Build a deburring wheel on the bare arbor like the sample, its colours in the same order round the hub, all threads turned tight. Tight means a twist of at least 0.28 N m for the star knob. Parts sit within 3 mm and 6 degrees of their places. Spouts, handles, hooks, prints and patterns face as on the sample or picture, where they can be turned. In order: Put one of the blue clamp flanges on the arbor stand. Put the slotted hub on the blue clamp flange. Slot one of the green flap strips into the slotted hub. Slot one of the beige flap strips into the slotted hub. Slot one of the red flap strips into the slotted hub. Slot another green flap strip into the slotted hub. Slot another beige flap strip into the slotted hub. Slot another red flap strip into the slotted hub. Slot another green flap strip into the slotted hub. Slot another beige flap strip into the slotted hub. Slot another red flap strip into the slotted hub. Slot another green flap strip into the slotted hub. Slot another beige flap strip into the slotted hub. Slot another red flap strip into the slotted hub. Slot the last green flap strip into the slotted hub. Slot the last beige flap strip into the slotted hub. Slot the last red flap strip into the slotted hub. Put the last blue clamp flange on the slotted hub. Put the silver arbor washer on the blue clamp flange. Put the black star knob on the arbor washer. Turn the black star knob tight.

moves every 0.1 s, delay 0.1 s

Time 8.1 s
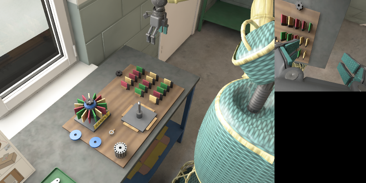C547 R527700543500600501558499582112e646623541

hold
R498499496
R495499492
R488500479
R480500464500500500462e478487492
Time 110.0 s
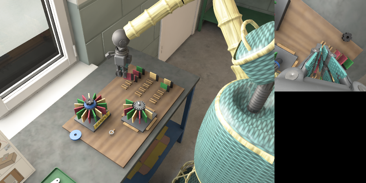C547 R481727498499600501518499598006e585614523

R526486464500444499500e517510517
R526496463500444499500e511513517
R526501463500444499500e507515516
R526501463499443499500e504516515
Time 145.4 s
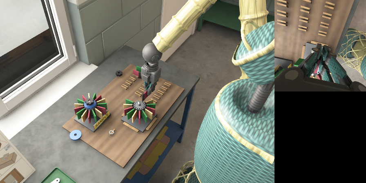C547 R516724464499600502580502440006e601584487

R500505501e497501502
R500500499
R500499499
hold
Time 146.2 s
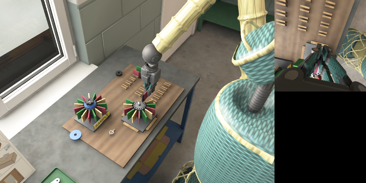C547 R516725464499600502580502440006e600584488

R500495500
R499494499
R498495497
R498497497
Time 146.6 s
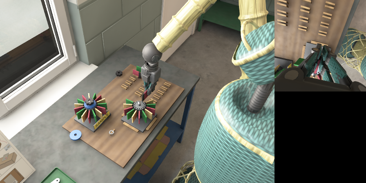C547 R516723464499600502580502440006e601584488

hold
hold
hold
R500501500500501500500
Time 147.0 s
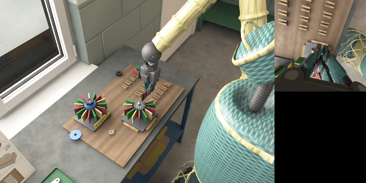C547 R515723464499600502580502440006e601584488

R502502501499502500500
R503504501499503500500
R502505501
R501505500
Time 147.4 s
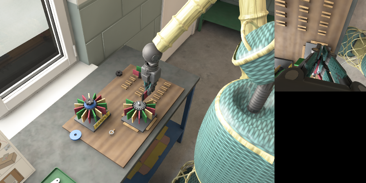C547 R516724464499600501578502438006e601584488

R500505499
R500506499
R500506500
R500504500
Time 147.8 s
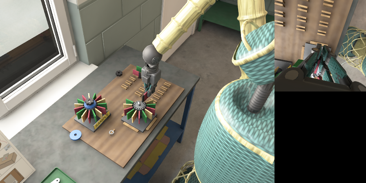C547 R516726464499600501578502438006e599584487

hold
hold
hold
R499500500
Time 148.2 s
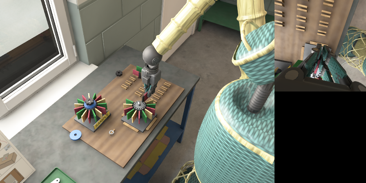C547 R516727464499600501578502438006e598584487

hold
hold
hold
R499504500500499500500e496503503
